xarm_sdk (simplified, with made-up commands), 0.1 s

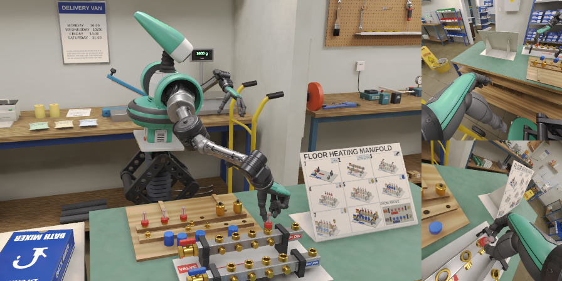R 174 -768 147, 0 0 -100, 90 44 0, 21, tips 14 29 124, 23 65 125, 7 65 125, -10 40 66, -21 38 59. L 336 21 263, -39 -38 -84, -66 75 -3, 96, tips 15 12 123, 21 -106 124, 4 -106 125, -13 -107 122, -28 -104 102. Base. Camera -313 -1709 724, 29 90 -31, 95 -30 1
right.set_servo_cartesian([173.9, -768.3, 146.9, -179.9, 0.0, 116.1])
right.set_gripper_position(188)
right.move_thumb(14.5, 28.8, 124.3)
right.move_index(23.4, 64.8, 124.9)
right.move_middle(6.7, 65.1, 124.8)
right.move_ring(-10.1, 39.9, 66.0)
right.move_little(-21.4, 38.4, 59.2)
left.set_servo_cartesian([336.4, 21.4, 263.0, -177.9, -32.5, -139.7])
left.set_gripper_position(850)
left.move_thumb(15.1, 12.0, 123.1)
left.move_index(21.1, -105.7, 124.2)
left.move_middle(4.0, -106.2, 125.3)
left.move_ring(-12.5, -106.9, 121.5)
left.move_little(-28.1, -104.4, 102.2)
base.move(0.0, 0.0, 0.0)

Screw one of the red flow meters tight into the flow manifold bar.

right.set_servo_cartesian([172.6, -768.2, 147.4, -179.7, 0.1, 118.0])
right.set_gripper_position(186)
right.move_thumb(14.4, 28.9, 124.3)
right.move_middle(6.7, 65.2, 124.8)
right.move_ring(-10.3, 40.1, 65.5)
right.move_little(-20.9, 38.5, 58.4)
left.set_servo_cartesian([336.1, 21.6, 263.3, -177.9, -32.5, -139.8])
